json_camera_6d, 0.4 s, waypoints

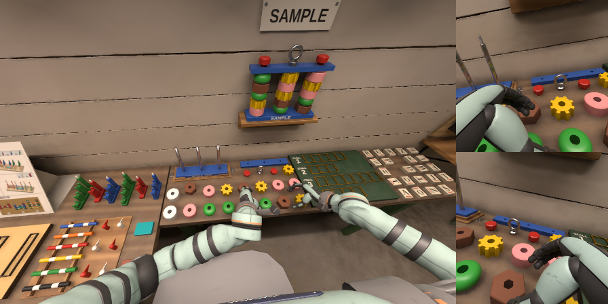R 261 184 615, -58 54 62, 3 -74 67, 57, tips 13 5 105, 18 75 106, 4 74 105. L 103 181 581, 51 37 78, 43 67 -60, 61, tips 13 -3 104, 18 -76 105, 4 -76 105. Base. Head -6 46. Camera 633, 0 -67 -74
{"right": {"position": [0.261, 0.184, 0.615], "rotation": [-0.817, -0.409, -0.406, 0.034, -0.738, 0.674], "gripper": 0.057, "thumb": [0.013, 0.005, 0.105], "index": [0.018, 0.075, 0.106], "middle": [0.004, 0.074, 0.105]}, "left": {"position": [0.103, 0.181, 0.581], "rotation": [0.746, -0.642, -0.180, 0.431, 0.671, -0.604], "gripper": 0.061, "thumb": [0.013, -0.003, 0.104], "index": [0.018, -0.076, 0.105], "middle": [0.004, -0.076, 0.105]}, "base": [0.000, 0.000, 0.000], "head": [-0.101, 0.798]}

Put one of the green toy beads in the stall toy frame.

{"right": {"position": [0.260, 0.183, 0.615], "rotation": [-0.818, -0.408, -0.406, 0.034, -0.738, 0.674], "gripper": 0.057, "thumb": [0.013, 0.005, 0.105], "index": [0.018, 0.075, 0.106], "middle": [0.003, 0.073, 0.105]}, "left": {"position": [0.136, 0.196, 0.602], "rotation": [0.741, -0.646, -0.181, 0.433, 0.666, -0.607], "gripper": 0.062, "thumb": [0.013, -0.002, 0.104], "index": [0.018, -0.076, 0.105], "middle": [0.004, -0.077, 0.105]}, "base": [0.000, 0.000, 0.000], "head": [-0.101, 0.798]}
